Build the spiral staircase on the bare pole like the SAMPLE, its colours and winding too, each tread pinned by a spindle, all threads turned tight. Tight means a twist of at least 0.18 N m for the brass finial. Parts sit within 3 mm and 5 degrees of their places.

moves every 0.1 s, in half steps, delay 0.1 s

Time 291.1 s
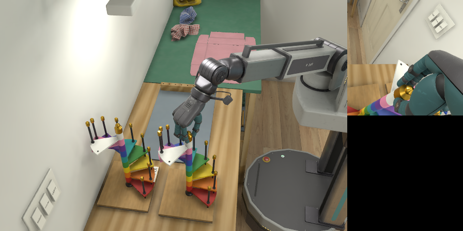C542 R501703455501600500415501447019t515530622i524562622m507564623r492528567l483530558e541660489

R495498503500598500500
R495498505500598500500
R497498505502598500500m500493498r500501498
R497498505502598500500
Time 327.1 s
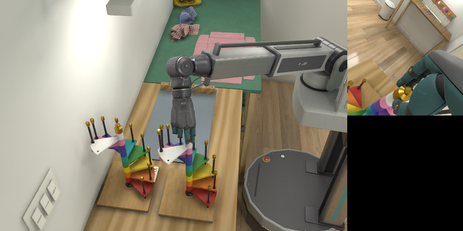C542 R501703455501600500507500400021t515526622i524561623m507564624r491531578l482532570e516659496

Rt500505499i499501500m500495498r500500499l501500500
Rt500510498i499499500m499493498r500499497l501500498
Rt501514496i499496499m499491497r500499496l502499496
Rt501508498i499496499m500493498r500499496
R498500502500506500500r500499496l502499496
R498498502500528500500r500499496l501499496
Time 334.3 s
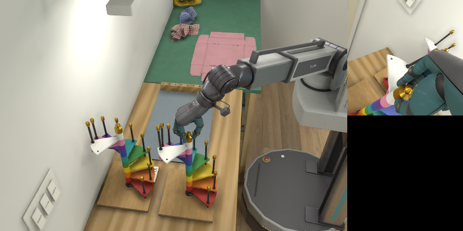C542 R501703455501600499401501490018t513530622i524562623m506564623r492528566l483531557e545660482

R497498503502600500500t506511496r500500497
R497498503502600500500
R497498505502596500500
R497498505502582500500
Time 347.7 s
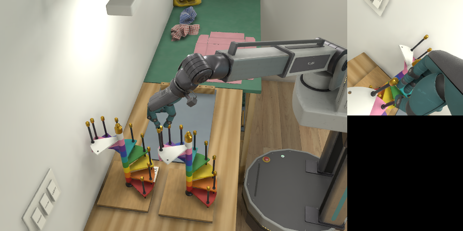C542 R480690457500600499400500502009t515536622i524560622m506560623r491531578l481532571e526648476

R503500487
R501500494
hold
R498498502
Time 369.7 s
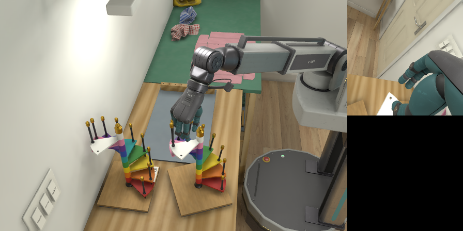C542 R502688445501600501439501421031t515524622i524570623m506570623r492531579l482532570e534646485

hold
hold
R499496504500506500500t500504499i500498500m500497500
R505494503500514500500t500506499i500495500m500493500
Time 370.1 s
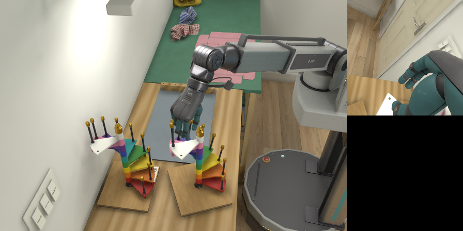C542 R502687445501600501439501421031t515524622i524570623m506570623r492531579l482532570e534646485

R516500500500524500500t500505500i500492500m500495500
R529512500500532502500t500504500i500496500m500495500
R543526498500536502500t500504500i500496500m500495500
R551540499500538500500t500504500i500497500
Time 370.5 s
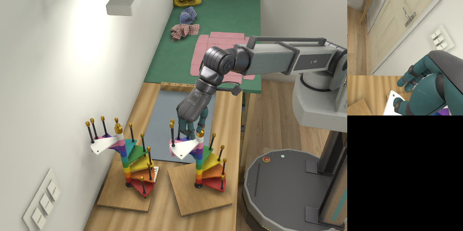C542 R506688445500600501424500435018t515531622i524563623m506563623r492531579l482532570e541646482

R555552500502536500500t501500500i499500500m500499500
R560558501502536500500t501510497i499495499m500495498r500499498l500500499
R560560503500536500500t500501500i500499500m500499500r500500499l500500501
R559564505500536500500t500503499i500498499m500498499l500500501
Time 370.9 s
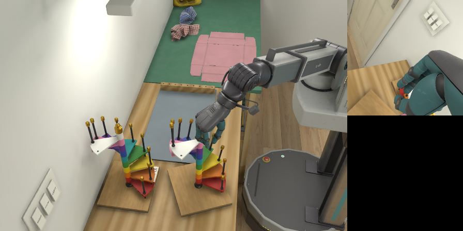C542 R517698444500600501410501456011t516534621i523561623m506560622r492531578l482532570e557656478

R557566508500536500500t501510496i499494498m500495498r500499497l501499498
R555568508500536500500t500499501i500501500m500502501r499500500l500500501
R551568509500536498500t499496502
R547568510500536498500r500501501l500501502
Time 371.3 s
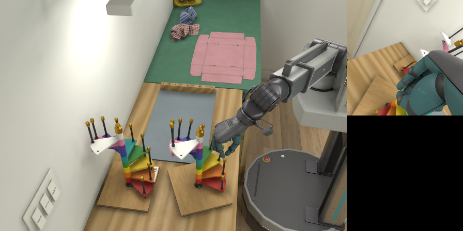C542 R532715446500600501401500485003t516540620i523558622m506558622r491531578l482532569e572669474

R543568511500536500500
R541568511500536500500
R537568510500536498500
R533568509500536498500
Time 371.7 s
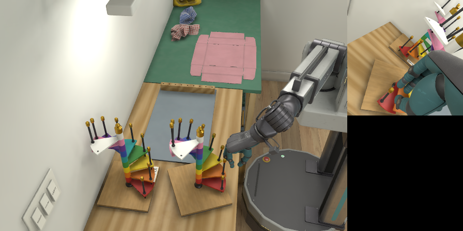C542 R542730447500600500401500512010t515535622i523560622m506560623r491532579l482532571e582682470

R527570510500538498500
R525572509500538498500
R518572508500536500500
R515572505500536500500
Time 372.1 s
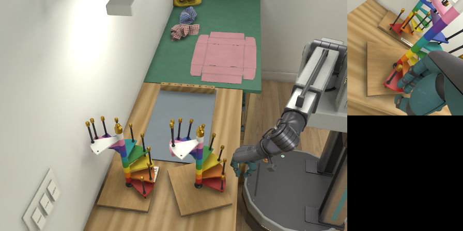C542 R547744449500600500407501537010t515535622i523560622m506560623r491532579l482532570e586695465

R509574504500536500500
R505574503500536498500
R500570502500534498500
R496564501500528500500
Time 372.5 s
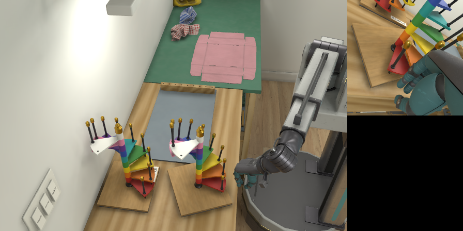C542 R550762449500600499422500563010t515535622i523560622m506560623r491532579l482532571e586709459

R494552501500518500500
R494540501500508498500
R492536502
R492536500500500500500
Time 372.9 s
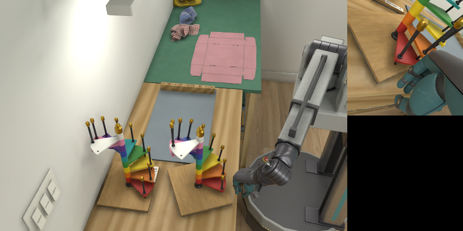C542 R549773449500600499430500572010t515535622i523560622m506560623r491532579l482532571e583719455

R494534499
R494528501
R497516503
R498504502
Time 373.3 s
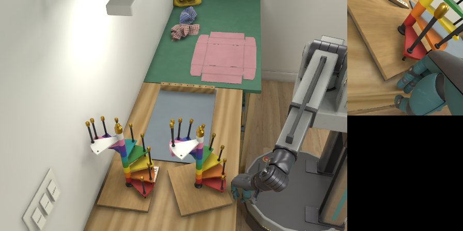C542 R548781449500600500430500572010t515535622i523560622m506560623r491532579l482532571e582725454

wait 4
R498498500
hold
hold
hold
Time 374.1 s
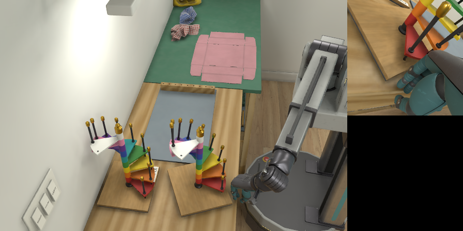C542 R548781449500600500430500572010t515535622i523560622m506560623r491532579l482532571e582726454

R498498500
R494500499
R489500498
R487500499
R487498497
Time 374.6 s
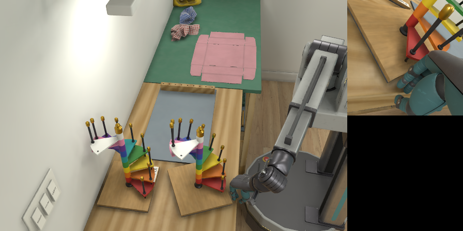C542 R546781448500600500430500572010t515535622i523560622m506560623r491532579l482532571e581726453

R489498496
R489500496
R488500494
R486500493i502503501
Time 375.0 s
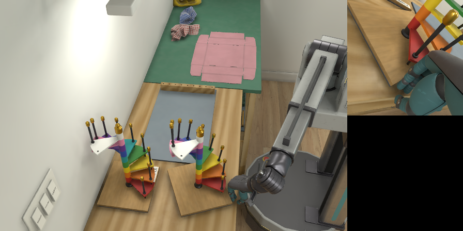C542 R545781447500600500430500572009t515535622i522558622m506560623r491532579l482532571e579726452

R486500493500500500500
R486500491i503505501
R484500491i503507501
R484500491
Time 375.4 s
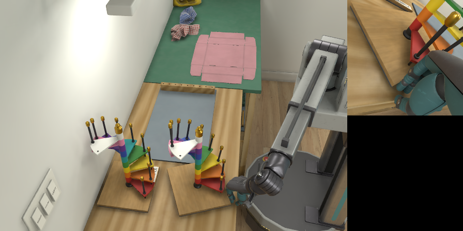C542 R543781446500600500431500572007t515535622i522554621m506560623r491532579l482532571e577726451

R484500491i504511503
R482500492i503510503
R482500492i503511503
R484500493i503510502
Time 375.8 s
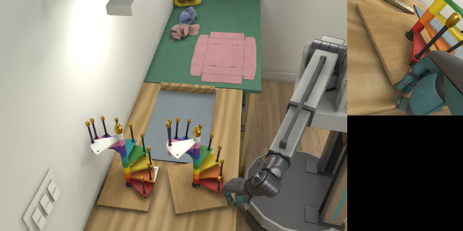C542 R541781444500600500431500572008t515535622i523555621m506560623r491532579l482532571e575726449

R484500493
R484500493
R484502493i502507501
R486502493i502506501
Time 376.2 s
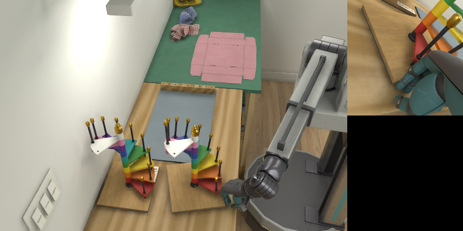C542 R539781442500600500431500572009t515535622i524558622m506560623r491532579l482532571e573726447

R486500493i502505501
R484500493i502505501
R484500493i501504501
R484500493i501504501
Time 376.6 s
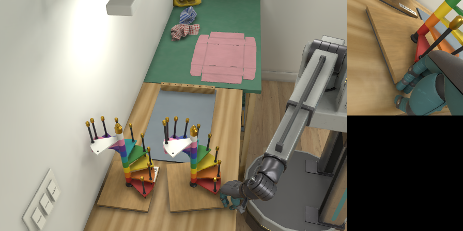C542 R537781441500600500431500572008t515535622i523555620m506560623r491532579l482532571e571726446

R484500493i501503501
R484500493i501503501
R486500493i501503502
R486500493
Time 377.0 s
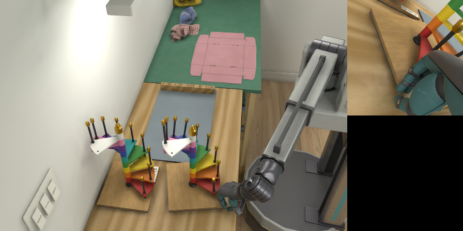C542 R535781440500600500431500572006t515535622i522551619m506560623r491532579l482532571e569726444

R487502495i501504502
R487502497i501505501
R487502497i501505501
R487500495i501505501m501504501
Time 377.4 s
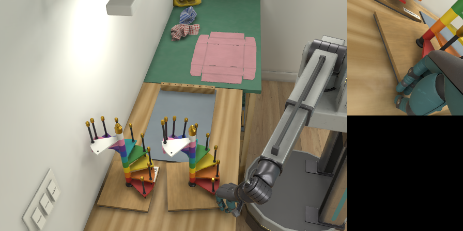C542 R532781438500600500431500572005t515535622i523552620m506557622r491532579l482532571e567726442

R488502494i501503501m501505502
R491502498m501507502
Ri500503501m501508503
Ri500504501m501509503
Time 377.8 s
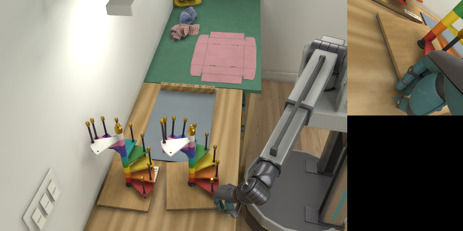C542 R531781437500600500431500572006t515535622i524556621m506556621r491532579l482532571e566726441

hold
Ri500503501m502509504
Ri500503501m502509504
Rm502509504
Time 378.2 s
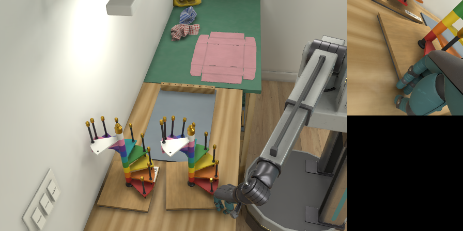C542 R531780437500600500431500572009t515535622i524559622m506558622r491532579l482532571e566726441

Rm501509503
hold
Ri500502500
R509494504m501509502
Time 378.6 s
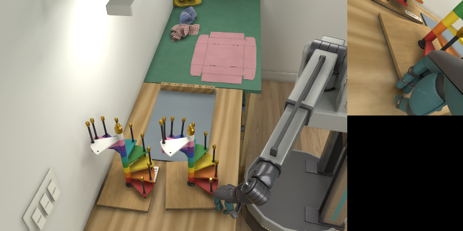C542 R531780436500600500430500572010t515535622i524560622m507560623r491532579l482532571e566726441

R526482506498498500500
R539470526496492499500i500502500m500504501
R547464553491486498500i500501500m499495499
R546468578489484498500i500499500m499493498
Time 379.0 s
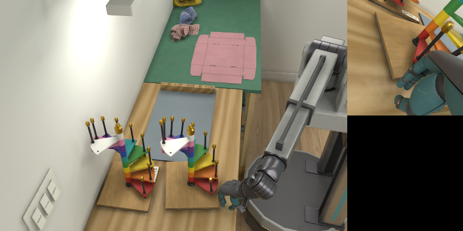C542 R537776440500600498428502569015t515535622i524562622m507568625r491532579l482532571e571723445

R540476594491482498500m499494498
R529480602493482495500
R518484607493482495500
R502486608495480495500m500499500
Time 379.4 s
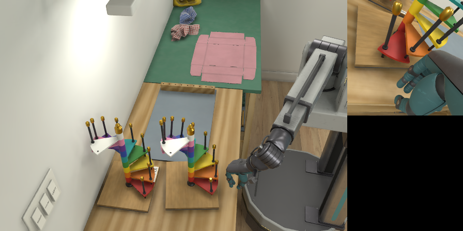C542 R545771460503600491419508558011t515535622i524560622m506561623r491532579l482532571e581716469

R488488607496478493500
R468492602498478492500
R452496597498478492500
R443500591500478490500
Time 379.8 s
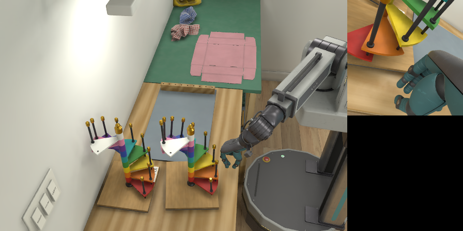C542 R541769482510599489411514544011t515535622i524560622m506560623r491532579l482532571e581713495

R436506586502480489500
R441516567504480491500
R458526542505482493500
R478530519503488495500
